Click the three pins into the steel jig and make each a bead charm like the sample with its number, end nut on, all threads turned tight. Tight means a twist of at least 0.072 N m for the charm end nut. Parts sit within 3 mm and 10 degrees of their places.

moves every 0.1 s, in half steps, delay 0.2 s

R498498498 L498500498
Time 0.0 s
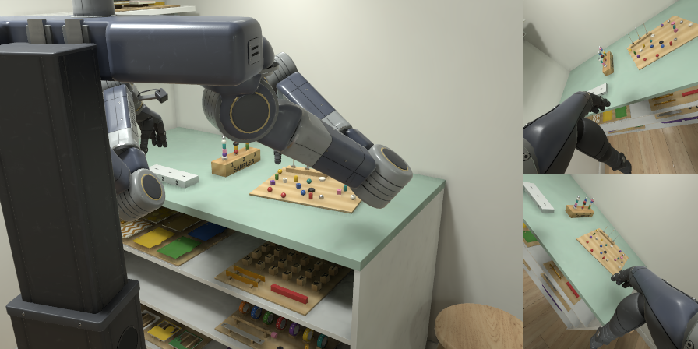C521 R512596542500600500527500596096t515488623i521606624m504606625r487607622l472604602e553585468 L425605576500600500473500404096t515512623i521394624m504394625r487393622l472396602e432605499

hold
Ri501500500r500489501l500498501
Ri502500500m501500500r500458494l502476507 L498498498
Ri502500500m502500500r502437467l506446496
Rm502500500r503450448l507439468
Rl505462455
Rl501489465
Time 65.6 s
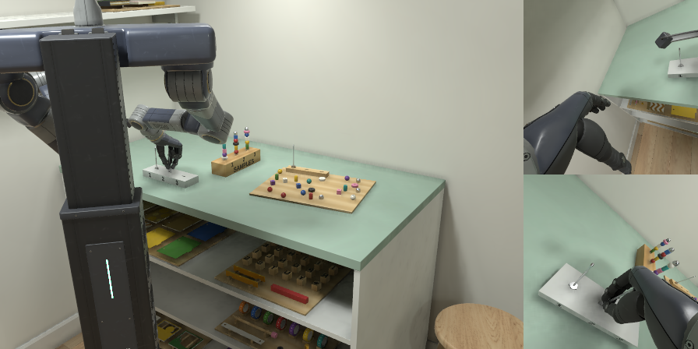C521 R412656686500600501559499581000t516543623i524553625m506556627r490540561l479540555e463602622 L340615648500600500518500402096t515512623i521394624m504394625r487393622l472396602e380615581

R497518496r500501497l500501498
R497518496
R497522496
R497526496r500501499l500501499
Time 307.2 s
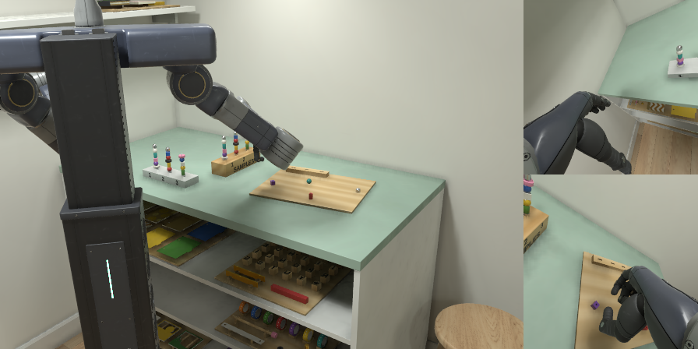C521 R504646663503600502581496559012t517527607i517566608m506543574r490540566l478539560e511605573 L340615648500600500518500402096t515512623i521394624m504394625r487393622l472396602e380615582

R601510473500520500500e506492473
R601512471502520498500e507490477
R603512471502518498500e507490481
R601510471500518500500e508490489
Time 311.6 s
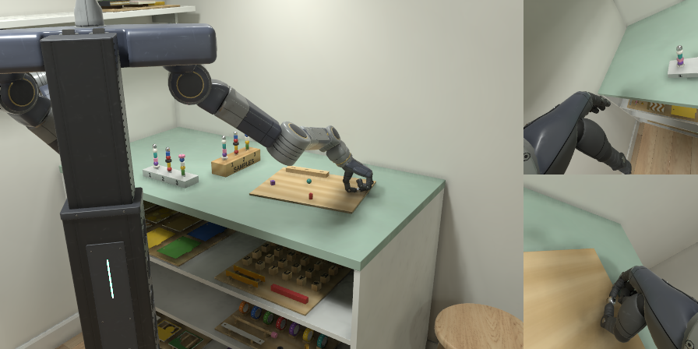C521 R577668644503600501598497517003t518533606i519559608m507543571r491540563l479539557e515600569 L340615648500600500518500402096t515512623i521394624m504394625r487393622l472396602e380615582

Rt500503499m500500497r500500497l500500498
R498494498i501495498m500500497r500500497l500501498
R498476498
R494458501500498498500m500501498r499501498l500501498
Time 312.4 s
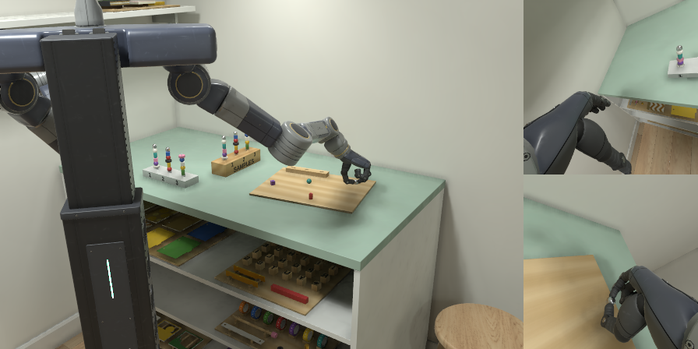C521 R575660645503600501597497523003t518533606i518558608m507544565r490541558l478541552e516599566 L340615648500600500518500402096t515512623i521394624m504394625r487393622l472396602e380615582

R425482515500464500500
R423486515500464502500
R423486515500464502500e496500476
R425486515500462500500e501496480
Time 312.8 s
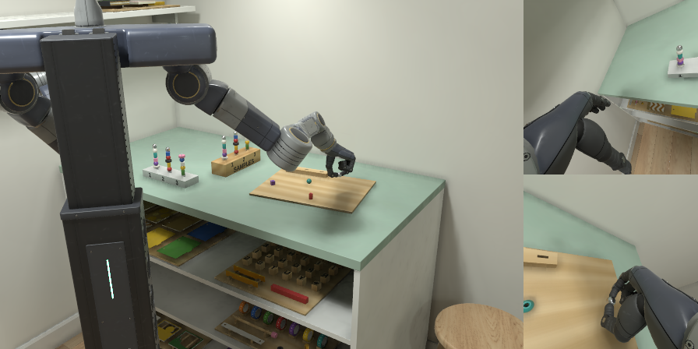C521 R560655649503600501588496548003t518533606i518558608m507544564r490543557l478542552e516600559 L340615648500600500518500402096t515512623i521394624m504394625r487393622l472396602e380615582

R425486515500462500500e502496484
R425486515500464502500e502496488
R426486517500464502500e503492491
R424486517500462502500e505490495
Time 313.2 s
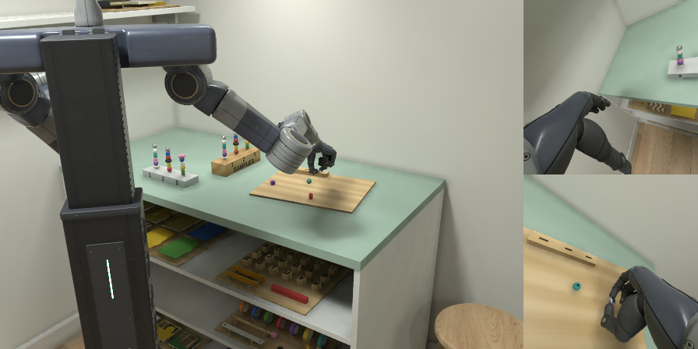C521 R543653652503600502571497571003t518533606i518558608m507544564r490543557l478542552e515600554 L340615648500600500518500402096t515512623i521394624m504394625r487393622l472396602e380615582

R423486515500464500500e506490499
R425486515500464500500e509490503
R425486515500462502500e511486506
R425486515500462502500e512486510
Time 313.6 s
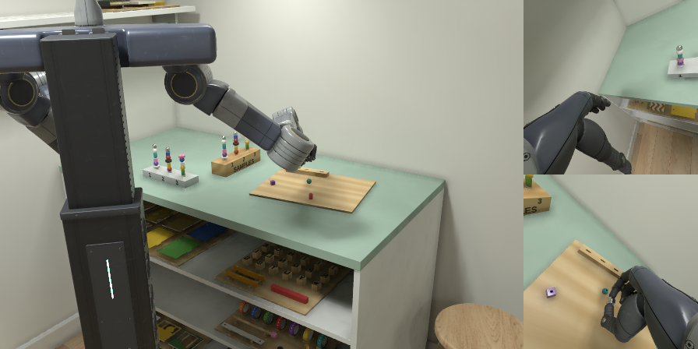C521 R526650656502600503548497588003t518533606i518558608m507544564r490543557l478542552e516598553 L340615648500600500518500402096t515512623i521394624m504394625r487393622l472396602e380615582

R423486515502464500500e511484517
R423486515500464500500
R426484517500464502500
R423486515500462502500
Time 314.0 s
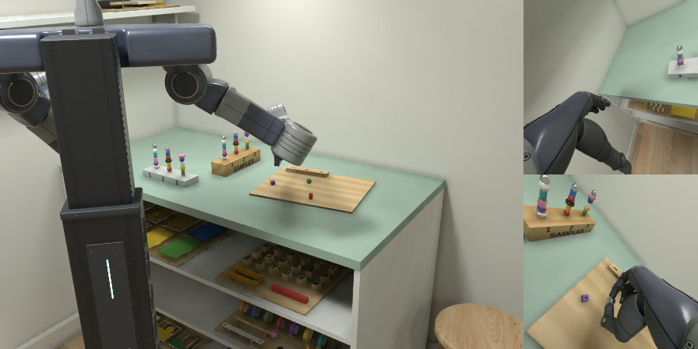C521 R510647660501600503521497598003t518533606i518558608m507544564r490543557l478542552e518595555 L340615648500600500518500402096t515512623i521394624m504394625r487393622l472396602e380615582

R423486515500462500500
R425486515500464500500
R425486515502464502500e508482543
R423486515502464502500
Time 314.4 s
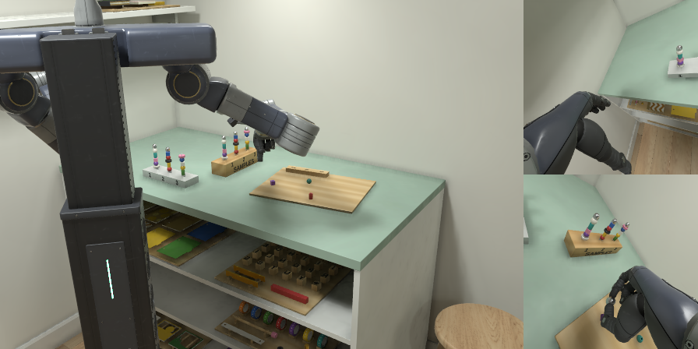C521 R493645664500600503492497600003t518533606i518558608m507544564r490543557l478542552e521592561 L340615648500600500518500402096t515512623i521394624m504394625r487393622l472396602e380615581

R423486515500464500500
R426484517500464500500
R425486515500462500500
R425488515500462500500
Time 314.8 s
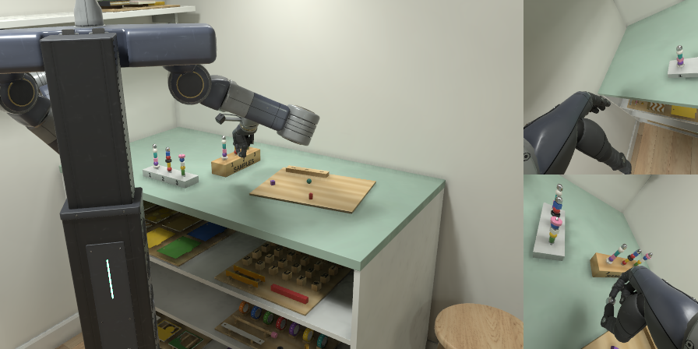C521 R476642668499600503465497594003t518533606i518558608m507544564r490543557l478542552e522588571 L340615648500600500518500402096t515512623i521394624m504394625r487393622l472396602e380615582

R425486515500464502500e489488560
R423486515500464502500e485488563
R423486515502464500500e479492564
R425488515502464500500e473498563
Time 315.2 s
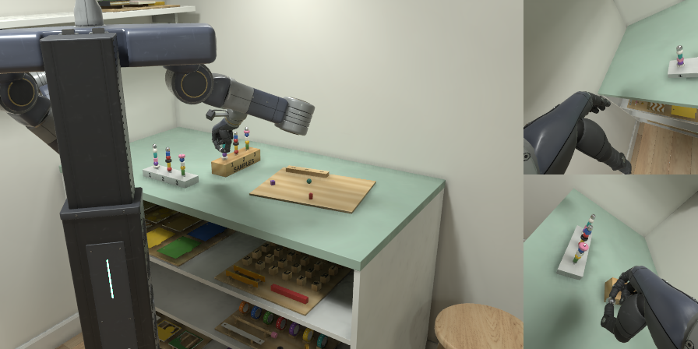C521 R460639672498600502440497580003t518533606i518558608m507544564r490543557l478542552e521586584 L340615648500600500518500402096t515512623i521394624m504394625r487393622l472396602e380615582

R425490515500464500500e467498566
R423494515500464500500e461500566
R423498515500464502500e457502563
R427504515500464502500e452504560
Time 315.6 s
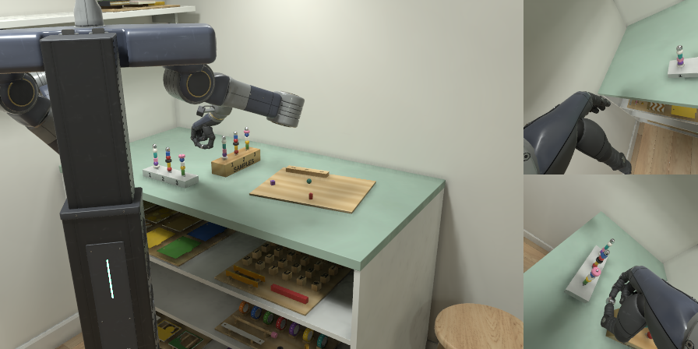C521 R443637676498600502420497560003t518533606i518558608m507544564r490543557l478542552e515584598 L340615648500600500518500402096t515512623i521394624m504394625r487393622l472396602e380615582

R439504511502470500500
R454502507502480500500
R476500502500490500500
hold
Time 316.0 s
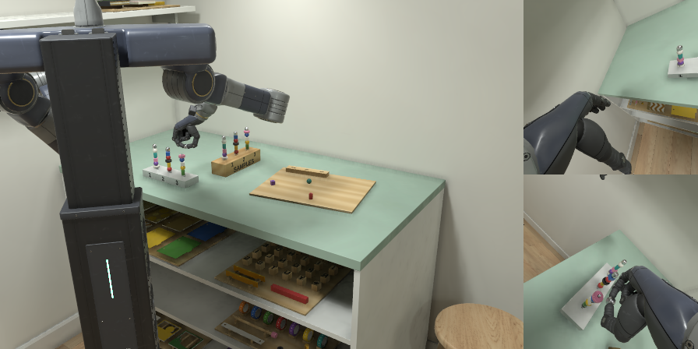C521 R428638680497600501408497538003t518533606i518558608m507544564r490543557l478542552e505585611 L340615648500600500518500402096t515512623i521394624m504394625r487393622l472396602e380615582

hold
Rt499502499i501495497
hold
hold
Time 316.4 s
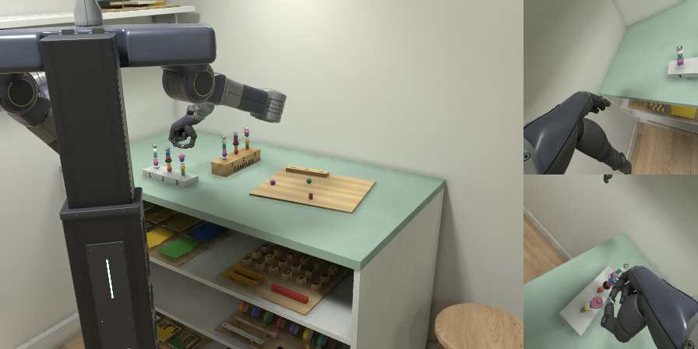C521 R427638680497600501407497535003t518533606i518558608m507544564r490543557l478542552e503585613 L340615648500600500518500402096t515512623i521394624m504394625r487393622l472396602e380615582

R497500490
R494502485
R494506485
R496510486
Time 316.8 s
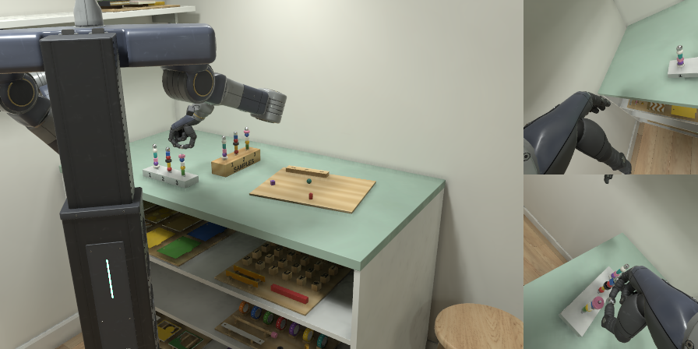C521 R426638679497600501407497536003t517533607i518558608m507544564r490543557l478542552e503585613 L340615648500600500518500402096t515512623i521394624m504394625r487393622l472396602e380615582

R499514490
R497514496
R498512498
R500508498
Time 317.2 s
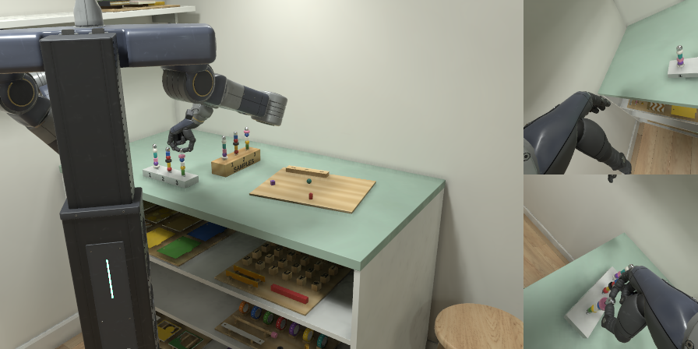C521 R426641677497600501407497536003t517533607i518558608m507544564r490543557l478542552e504587612 L340615648500600500518500402096t515512623i521394624m504394625r487393622l472396602e380615582

R500502498
hold
hold
R500498498500526500500e511492492
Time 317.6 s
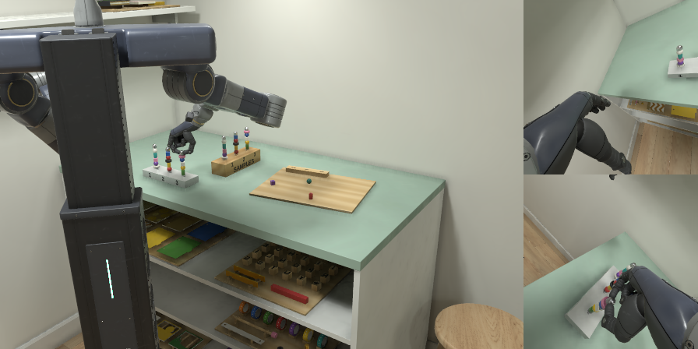C521 R426643677497600501407497536003t517533607i518558608m507544564r490543557l478542552e503588611 L340615648500600500518500402096t515512623i521394624m504394625r487393622l472396602e380615582

R500498498500552500500
R499500496500564500500e511518476
R499500496500570500500
R499498496500576500500e486540486
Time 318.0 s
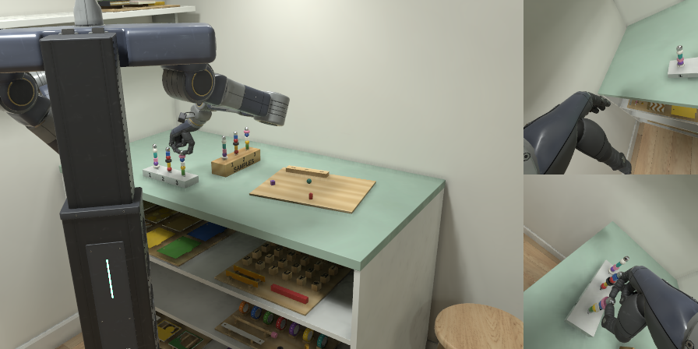C521 R426643677497600501415497553003t517533607i518558608m507544564r490543557l478542552e505586610 L340615648500600500518500402096t515512623i521394624m504394625r487393622l472396602e380615581

R499498496500582500500
R498498498502588500500
R498498498502592498500
R499498496500592498500e428534531
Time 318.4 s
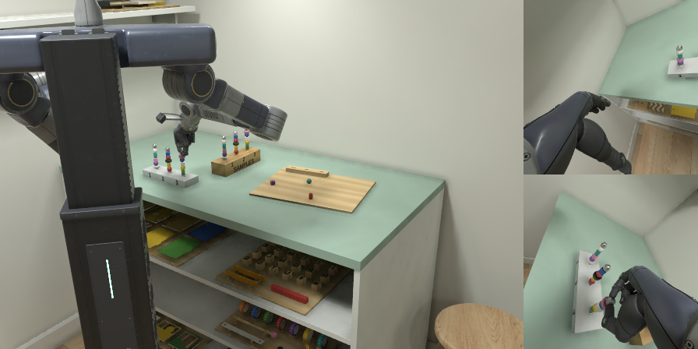C521 R426643677498600503465497594003t517533607i518558608m507544564r490543557l478542552e503596606 L340615648500600500518500402096t515512623i521394624m504394625r487393622l472396602e380615582

R499498496500580498500
R499500496500560498500t501501499i501497498
R499500494500532498500t500501500i500499500
Rt500499500i500501500
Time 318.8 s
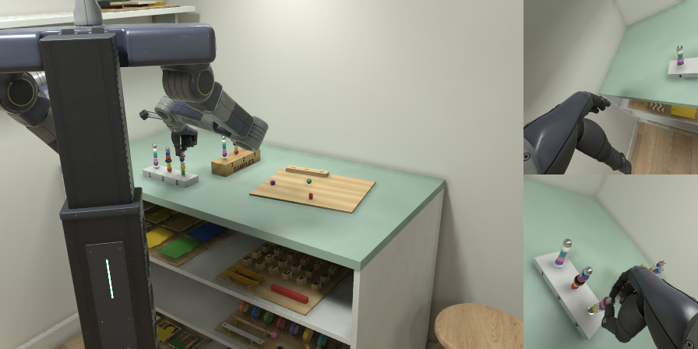C521 R426643677500600504527496596003t517533607i518558608m507544564r490543557l478542552e489604610 L340615648500600500518500402096t515512623i521394624m504394625r487393622l472396602e380615581

Rt500497501i500502500
Rt500496500i500503499
Rt500495500i499506499m500500501r500500501l500500501
Rt500497499m500499505r500500503l500500503
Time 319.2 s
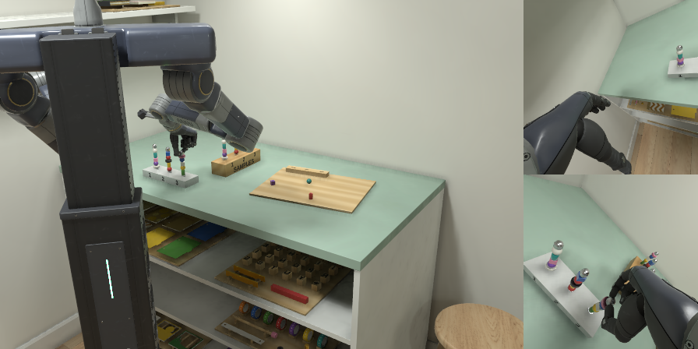C521 R426643676501600504536496593007t517531607i519560608m507544564r490543557l478542552e485605612 L340615648500600500518500402096t515512623i521394624m504394625r487393622l472396602e380615581

Rm500499507r500500504l501498505
R500498498m500500506r500500504l500499503
Rt501501500m500500505r500497504
Rr500498504l500500502
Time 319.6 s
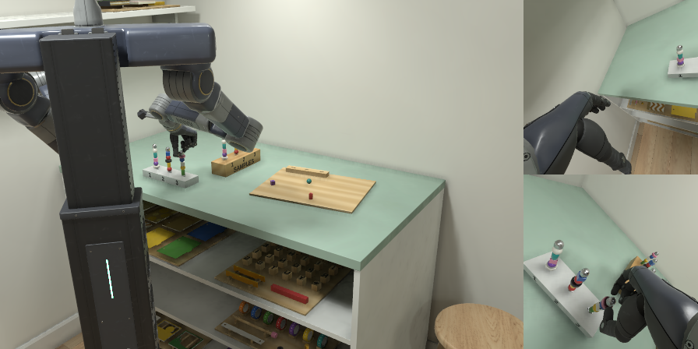C521 R426643676501600504535496593012t517527606i518566607m507543570r490542560l478540556e485605612 L340615648500600500518500402096t515512623i521394624m504394625r487393622l472396602e380615581

hold
Rr500500502
R500494498l500500501
R500478498r500500501e502488512
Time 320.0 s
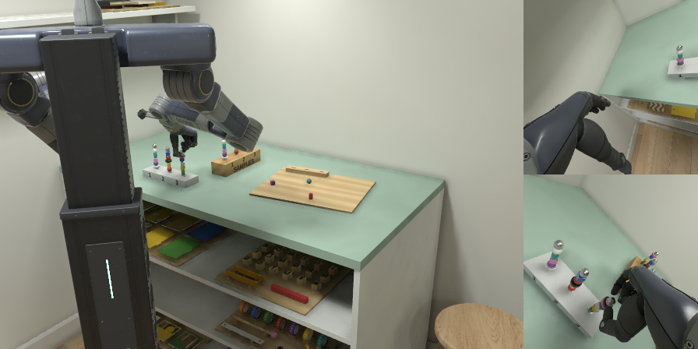C521 R426643676501600504535496593012t517528607i518566607m507543574r490540565l478540558e485605612 L340615648500600500518500402096t515512623i521394624m504394625r487393622l472396602e380615581

R500460498e503482518
R500448498l501499501e501480518
R498448498e499480518
R498468498
